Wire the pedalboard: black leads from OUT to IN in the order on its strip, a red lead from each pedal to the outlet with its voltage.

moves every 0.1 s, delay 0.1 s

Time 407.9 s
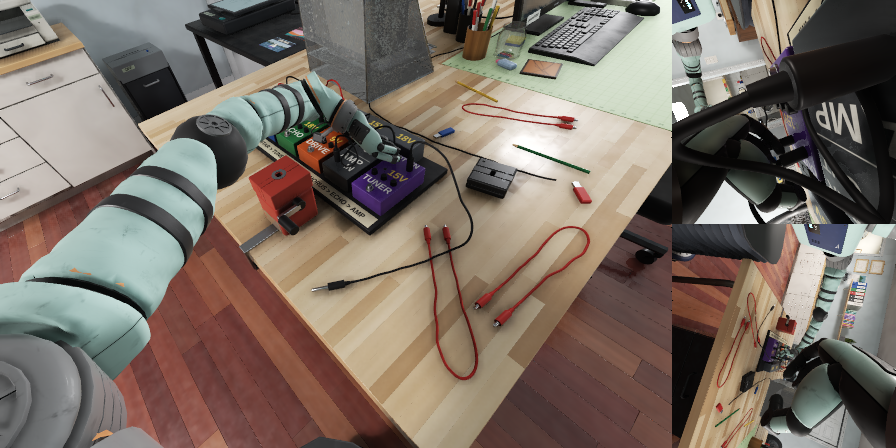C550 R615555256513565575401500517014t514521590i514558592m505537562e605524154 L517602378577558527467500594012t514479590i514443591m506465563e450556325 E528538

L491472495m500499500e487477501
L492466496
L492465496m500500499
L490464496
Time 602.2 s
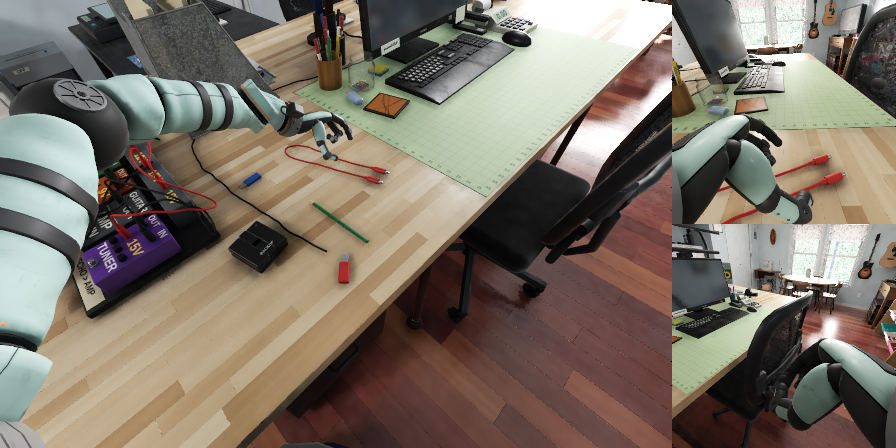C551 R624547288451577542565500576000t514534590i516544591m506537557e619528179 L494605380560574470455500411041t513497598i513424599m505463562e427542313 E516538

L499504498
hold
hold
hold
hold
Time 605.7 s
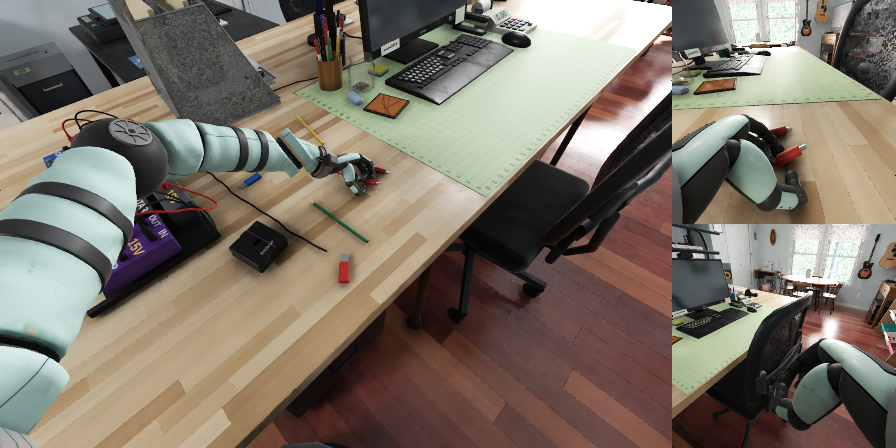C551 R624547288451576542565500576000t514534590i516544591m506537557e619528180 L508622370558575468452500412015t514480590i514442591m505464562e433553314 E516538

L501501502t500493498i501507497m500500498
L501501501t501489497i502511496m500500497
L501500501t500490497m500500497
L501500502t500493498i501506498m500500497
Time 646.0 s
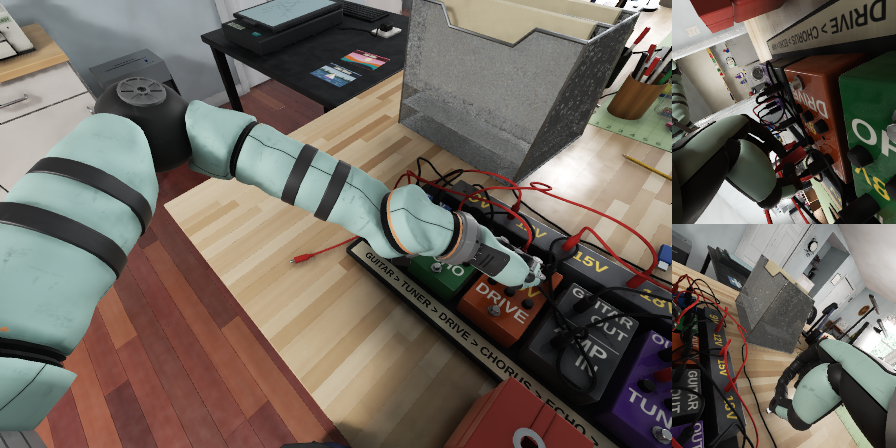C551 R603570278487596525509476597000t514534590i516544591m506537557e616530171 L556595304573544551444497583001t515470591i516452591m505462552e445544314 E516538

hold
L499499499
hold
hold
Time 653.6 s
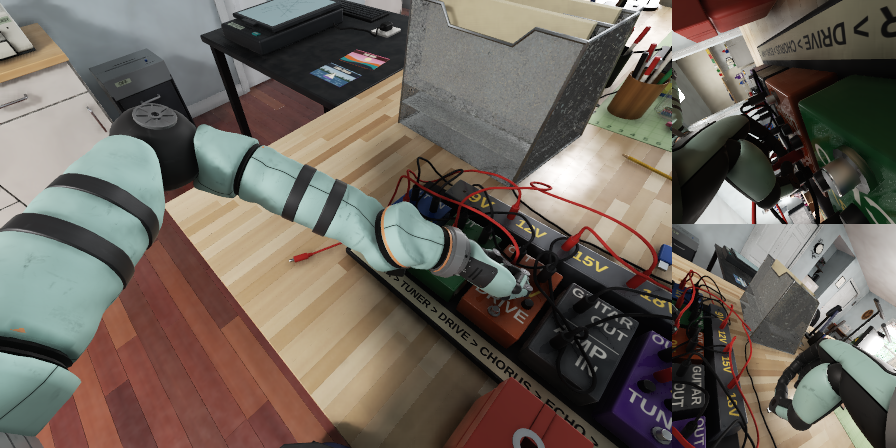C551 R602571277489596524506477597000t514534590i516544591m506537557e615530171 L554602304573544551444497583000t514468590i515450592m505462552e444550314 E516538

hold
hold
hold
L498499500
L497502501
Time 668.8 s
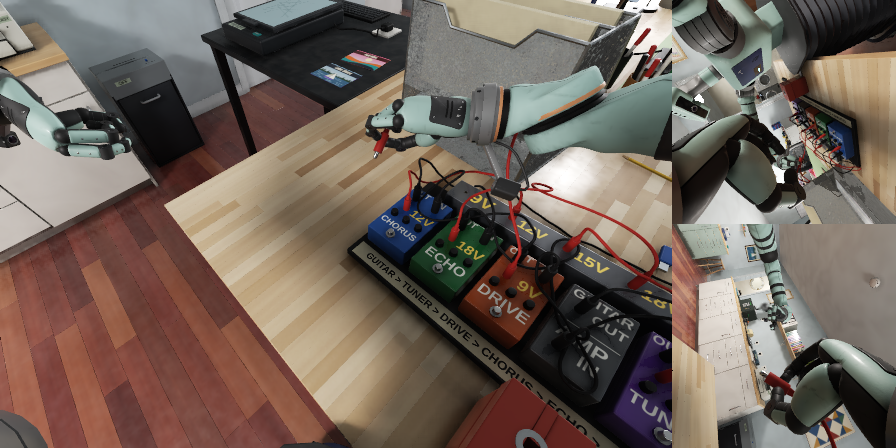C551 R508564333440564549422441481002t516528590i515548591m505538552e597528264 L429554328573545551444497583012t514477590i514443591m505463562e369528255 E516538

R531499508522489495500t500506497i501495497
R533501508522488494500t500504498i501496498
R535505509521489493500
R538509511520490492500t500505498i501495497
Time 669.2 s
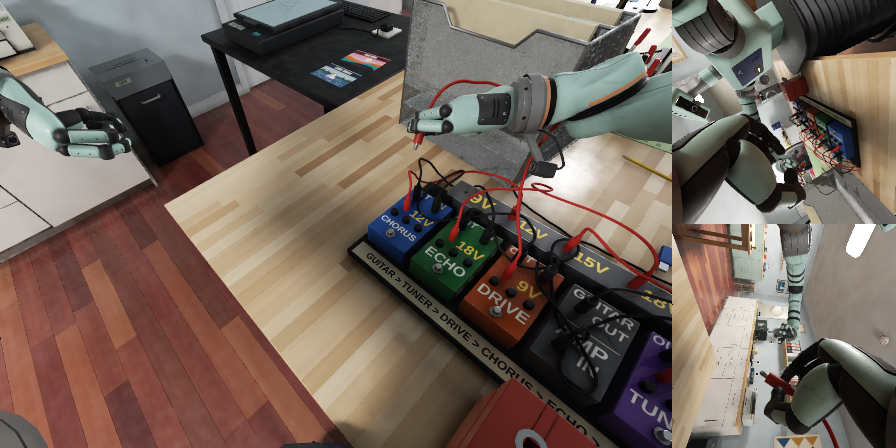C551 R524565338435549558424462447002t516528590i516548591m505538552e600533263 L429554328573545551444497583012t514477590i514443591m505463562e369528255 E516538

R540512512518491490500t500506498i501494497
R541516512515492489500t500507497i501493496
R537520511511494489500t501508496i502492496
R530522509507496490500t501509495i502491495
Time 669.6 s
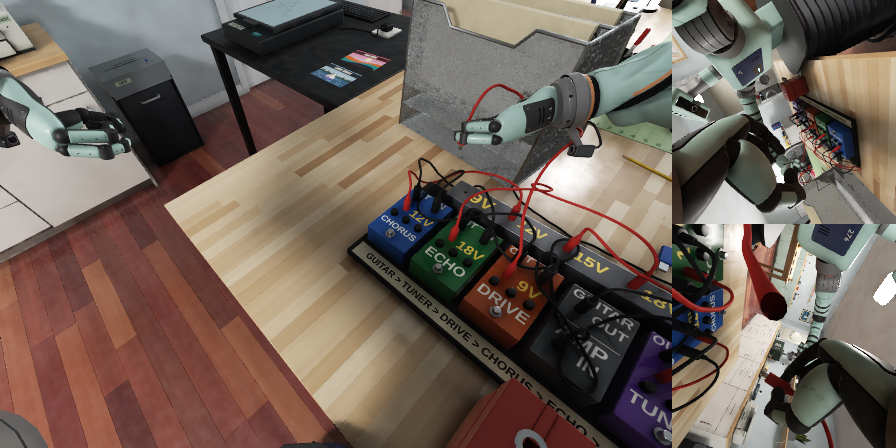C551 R540571343435545561427486433002t516528590i516547591m505538552e600537264 L429554328573545551444497583012t514477590i514443591m505463562e369528255 E516538

R520521505504497493500t501510496
R512517502502499495500t501510496i501490495
R506512500t501509497i500491496
R502507499t500505498i498494497e495503504
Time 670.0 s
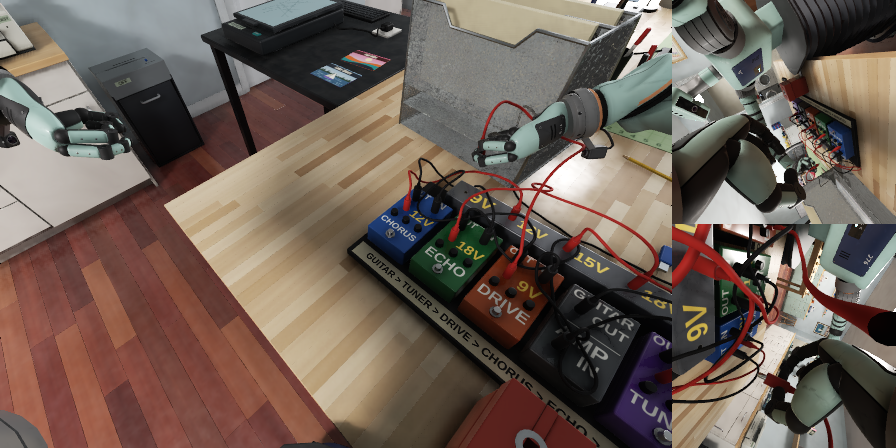C551 R548580346437548561429496430001t516529590i520547591m505538552e597541266 L429554328573545551444497583012t514477590i514443591m505463562e369528255 E516538

Rt501504499
Ri499495497
Rt501505498
hold
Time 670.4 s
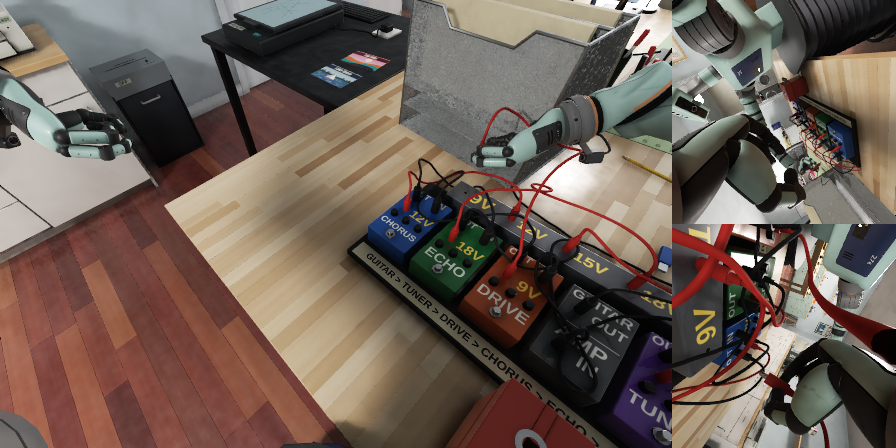C551 R548582346437548561429496430002t516528591i515547592m505538552e597541267 L429554328573545551444497583012t514477590i514443591m505463562e369528256 E516538

hold
R500500498501499500500 L506498497500499500500
R500502498501498500500 L513499496499499500500
R500505499501498499500 L524499494498498500500
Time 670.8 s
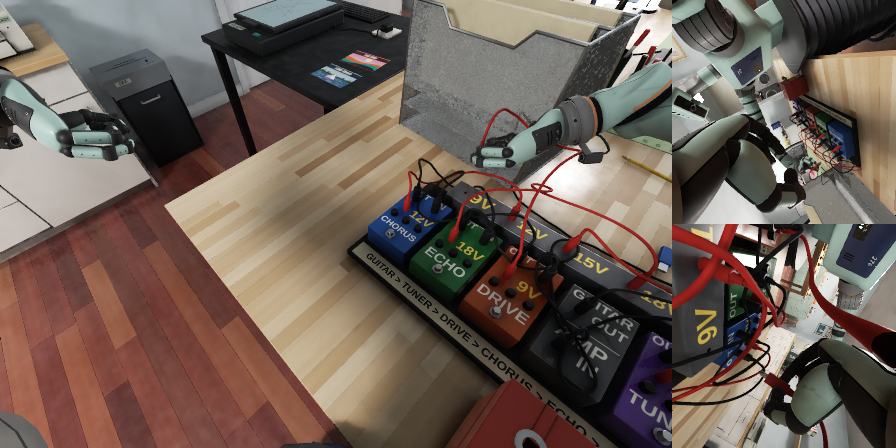C551 R548583346437548561429497429002t516528591i515547592m505538552e597541267 L431554328573545552443497582012t514477590i514443591m505463562e369528255 E516538

R499507499501497499500 L535499492497497500500
R499509499501496499500 L544499489495496500500
R499509499501496499500 L550499487494495500500
R499509498501497499500 L553499487494494501500
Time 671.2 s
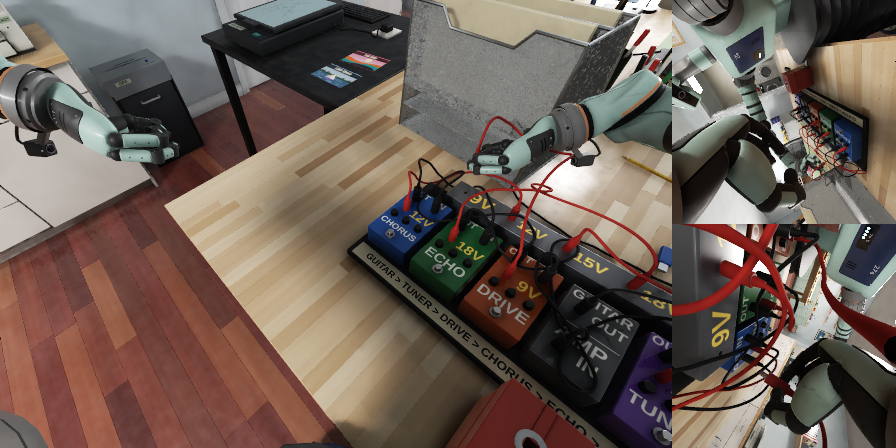C551 R547587347434548558433499426002t516528591i515547592m505538552e594544269 L447555325570548552439502579012t514477590i514443591m505463562e369527257 E516538

R499508498501498499500 L553499487494494501500
R500508499 L553499487495495500500
R500507499501499500500 L553499487495495500500
R500506498 L554499487494495500500
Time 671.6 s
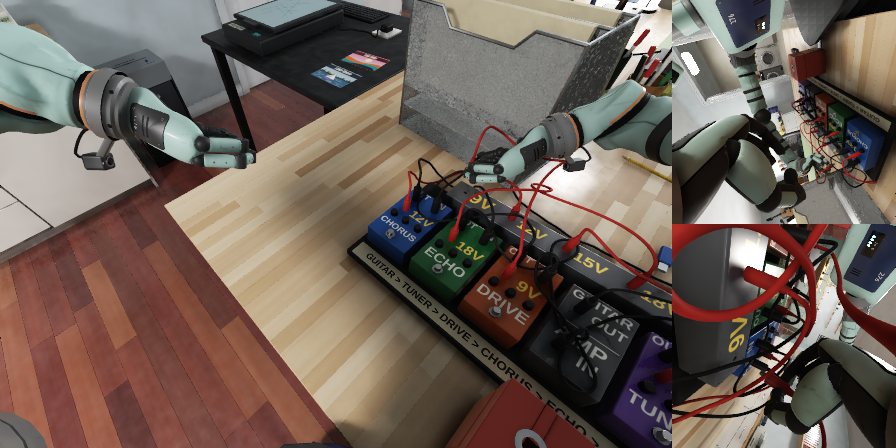C551 R547591347433548557435500424002t516528591i515547592m505538552e592547271 L470556320565554554433508574012t514477590i514443591m505463562e372526265 E516538

R500506498 L554499487494495500500e523490537
R500506498 L554499487495494500500e530483537
R500504498t499506498 L554499487495494500500
R500503497 L554499486494495500500
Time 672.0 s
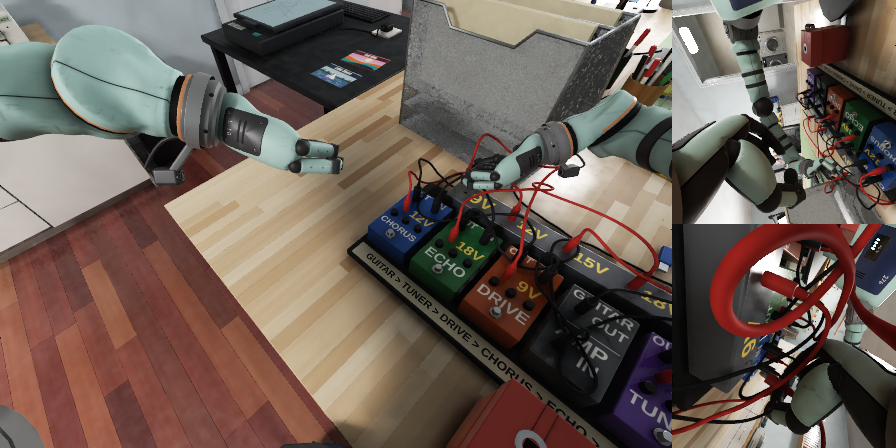C551 R547594347433548557436500423002t516528591i515547592m505538552e591549271 L493556315560559554427514566012t514477590i514443591m505463562e382521279 E516538

L552499487495495500500
R500500498 L547499488496495500500
L539498490496496500500
R500498498 L527499493497497500500
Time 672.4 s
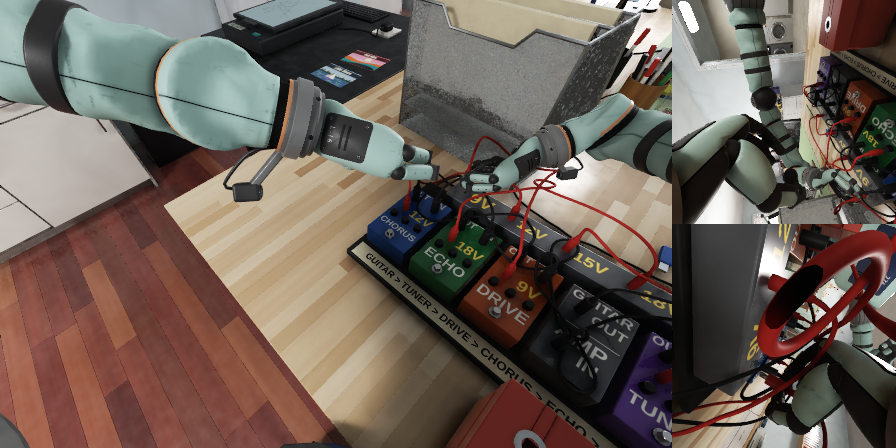C551 R546596347433548557436500423002t515528591i515547592m505538552e590550271 L516557309555565553422519559012t514477590i514443591m505463562e407503291 E516538

L516499495
L507498497
hold
hold
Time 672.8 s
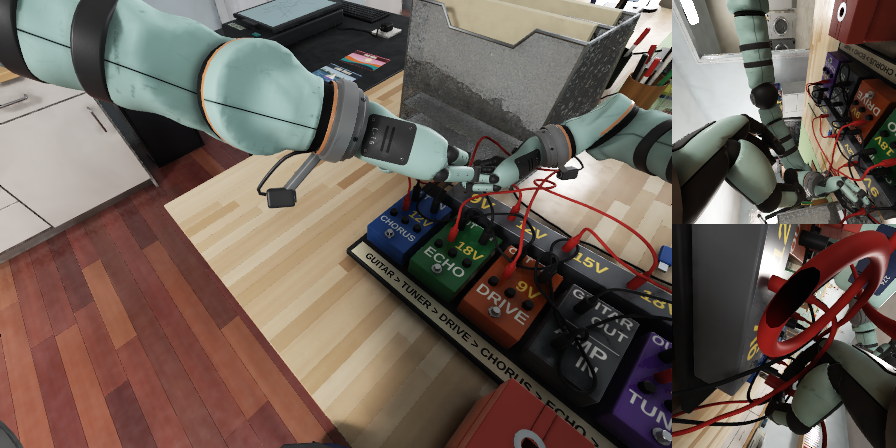C551 R547595347433548557436500423002t515528591i515547592m505538552e590550271 L521557308555565553421520558012t514477590i514443591m505463562e413500292 E516538

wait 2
R499498497 L499499499
R498498497
L499499498
hold
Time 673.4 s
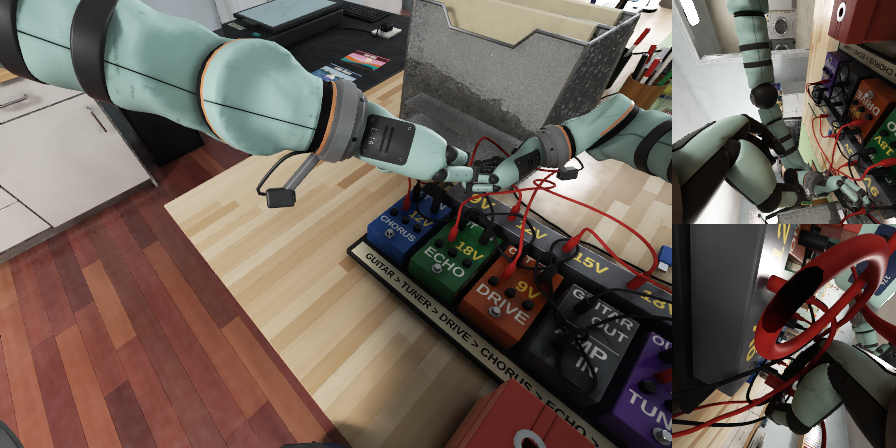C551 R546595346433548557436500423002t515528591i515547592m505538552e590550271 L520557309555565553421520558012t514477590i514443591m505463562e413500292 E516538

hold
hold
R500501497
R500504497
R500505497
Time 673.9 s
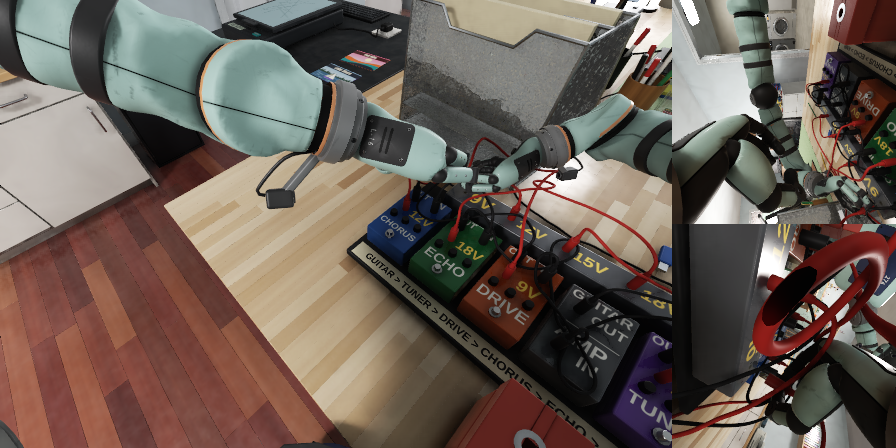C551 R546596346433548557436500423002t515528591i515547592m505538552e591550271 L520557308555565553421520558012t514477590i514443591m505463562e413500292 E516538

R499504498
R499503498
R499503498
R500503498
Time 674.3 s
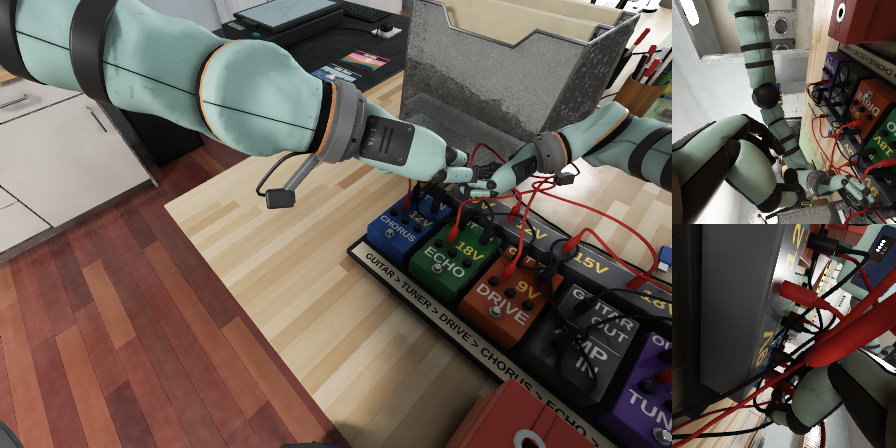C551 R546598346433548556436500423002t515528591i515547592m505538552e590552271 L520557308555565553421520558012t514477590i514443591m505463562e413500292 E516538

R500503498t500506497i501494497
Rt501507497i501493497
Rt502508496i502492496
Rt502509496i502491495
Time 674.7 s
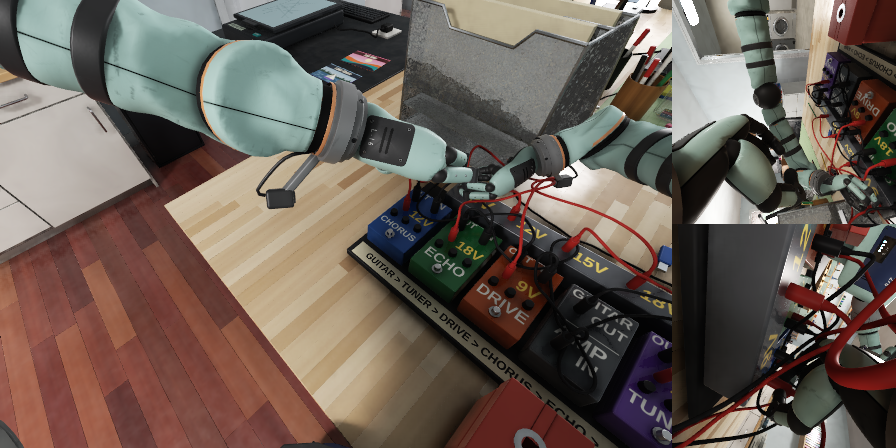C551 R546599346433548556436500423002t514528590i515548592m505538552e590553272 L520557309555565553421520558012t514477590i514443591m505463562e413500292 E516538

Rt502510495i502490494
Rt502511495i501489494
hold
R501501498
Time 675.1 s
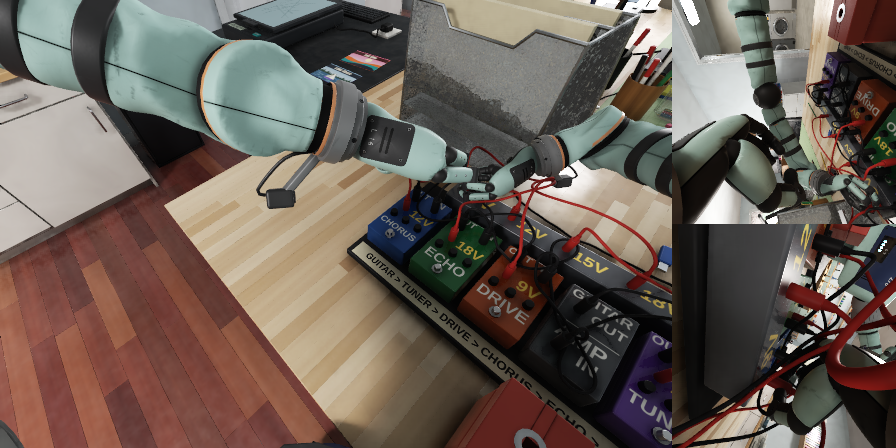C551 R546600346433548556436500423001t514529590i517547592m505538552e590553272 L520557309555565553421520558012t514477590i514443591m505463562e413500292 E516538

R501502498
R502503498
R504503498
hold
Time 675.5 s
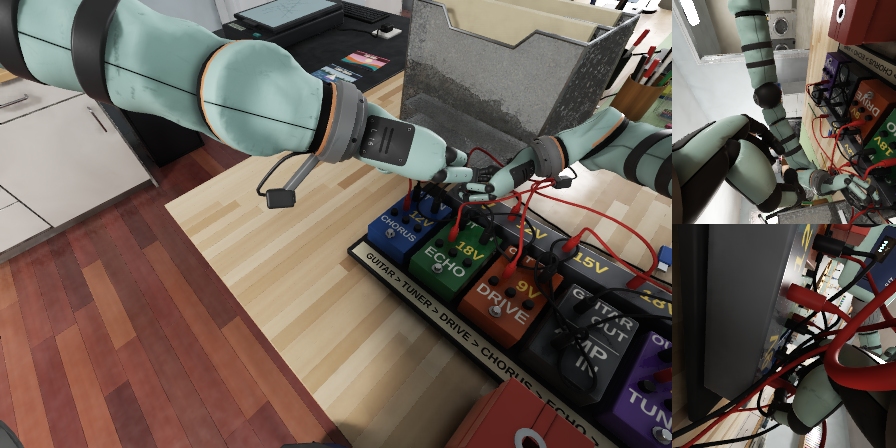C551 R546600346433548556436500423001t513530590i518548592m505538552e590553272 L520557309555565553421520558012t514477590i514443591m505463562e413500292 E516538

R504503499
R504504499
R504504499
hold
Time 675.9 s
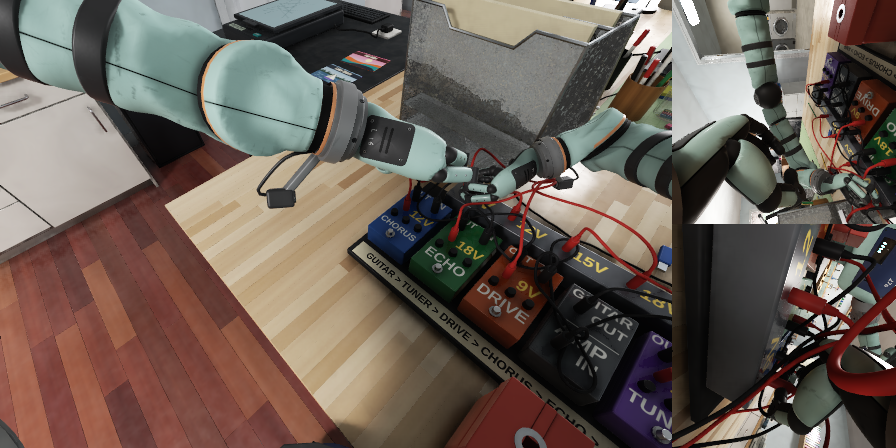C551 R547600346433548556436500423001t513530590i517548592m505538552e590554272 L520557309555565553421520558012t514477590i514443591m505463562e413500293 E516538

hold
R503504499
R504504500t504516491i502483488m500500501
R504505500t505524483i503477480
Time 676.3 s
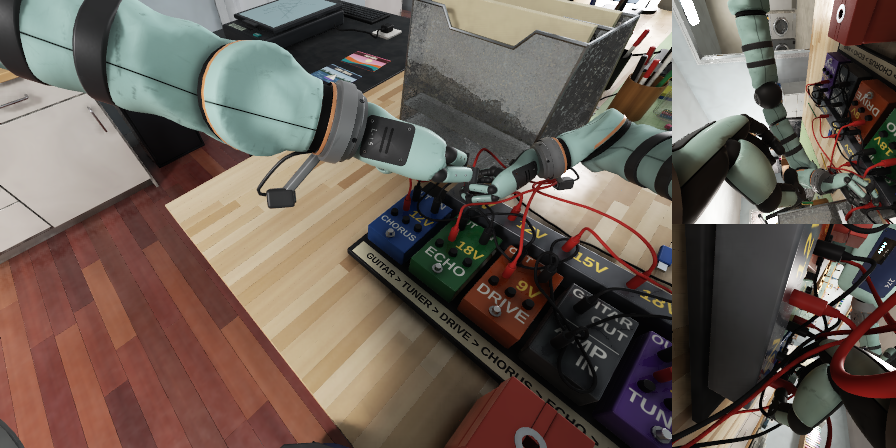C551 R548601346433548556436500423001t513530590i517548592m505538552e590554272 L520557309555565553421520558012t514477590i514443591m505463562e414500293 E516538

R504506500i504476480
R503507500i506476480
R503508500t506523484
R504508500m500500499
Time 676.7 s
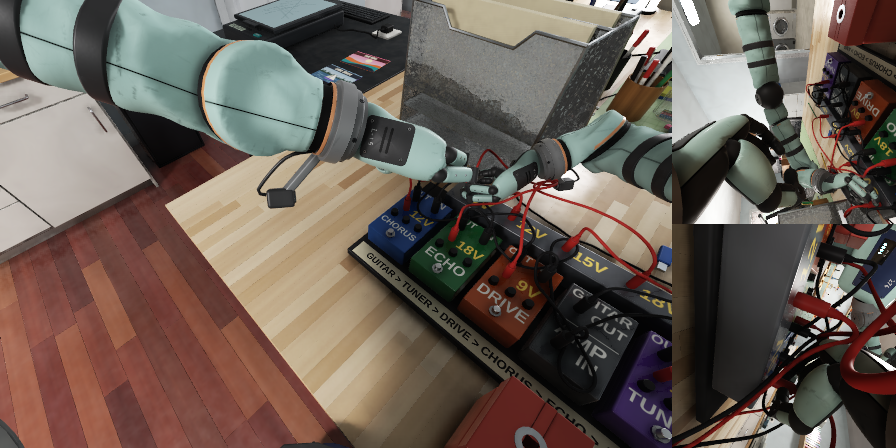C551 R549601347433548556436500423000t512531589i515548592m505538553e589555273 L520557309555565553421520558012t514477590i514443591m505463562e414500293 E516538

R504506500
hold
hold
R504506500
